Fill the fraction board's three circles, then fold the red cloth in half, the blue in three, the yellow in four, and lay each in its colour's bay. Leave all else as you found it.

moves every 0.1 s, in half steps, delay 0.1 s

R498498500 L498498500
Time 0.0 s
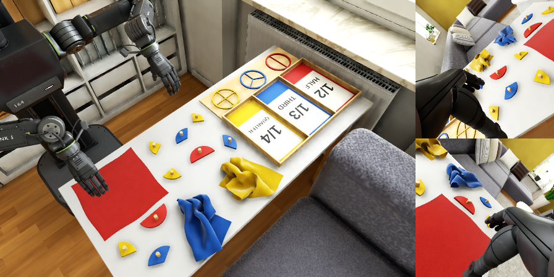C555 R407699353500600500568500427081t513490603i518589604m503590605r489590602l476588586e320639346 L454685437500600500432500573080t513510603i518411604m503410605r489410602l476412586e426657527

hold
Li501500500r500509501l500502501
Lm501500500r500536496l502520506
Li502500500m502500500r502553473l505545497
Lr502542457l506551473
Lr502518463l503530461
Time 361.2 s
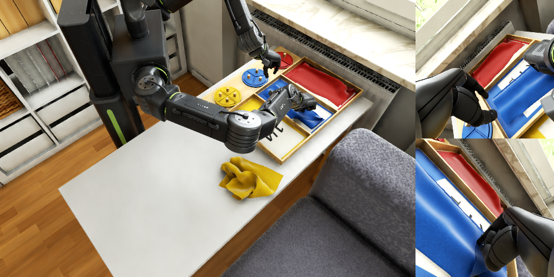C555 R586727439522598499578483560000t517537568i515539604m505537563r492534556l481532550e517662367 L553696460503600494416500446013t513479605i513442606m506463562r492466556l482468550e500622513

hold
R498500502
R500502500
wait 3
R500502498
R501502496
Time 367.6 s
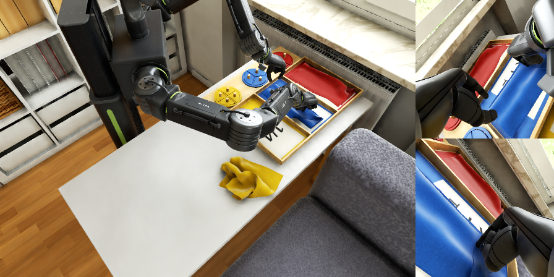C555 R587727440522598499578483560000t517537568i516533601m505537563r492534556l481532550e518662369 L559706464503600498404502474013t513479605i513442606m506463562r492466556l482468550e504630520

L529552517505544495500e517576554
Ri499501501 L525550517503538496500e514576547
L520550514503530496500e511572539
L512550510502520498500e510562524
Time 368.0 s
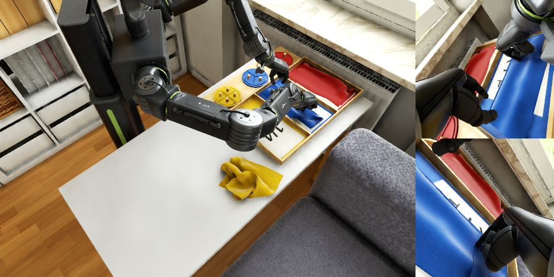C555 R587727440522598499578483560000t517537568i516533601m505537563r492534556l481532550e518662369 L563714466504600499400504496013t513479605i513442606m506463562r492466556l482468550e507640528

L505548505e508546510
L502546502
L500542500
Ri498502501 L500534500
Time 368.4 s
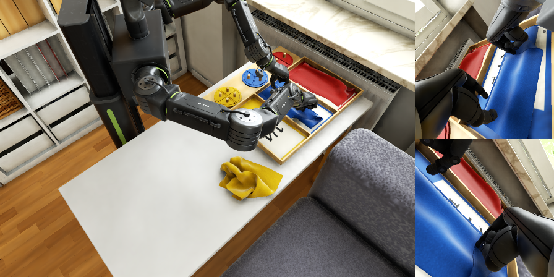C555 R587727440522598499578483560000t517537568i516533602m505537563r492534556l481532550e518662369 L565721467505600500400505503013t513479605i513442606m506463562r492466556l482468550e508648531

L498524502
Ri498502501 L498514502
Ri497505501
Ri497506501
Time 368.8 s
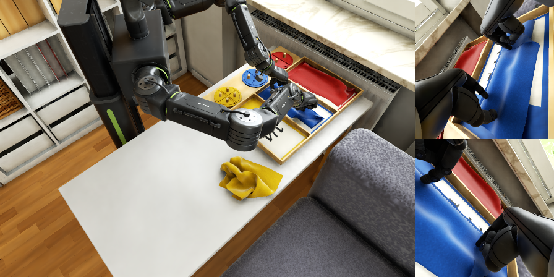C555 R587727440522598499578483560000t517536568i515535603m505537563r492534556l481532550e518662369 L565725467505600500400505503013t513479605i513442606m506463562r492466556l482468550e509651530

Ri497505501
Ri497506501
hold
Ri496506501
Ri497504500 L498502502
Ri497504501
L498504502
Ri497505501
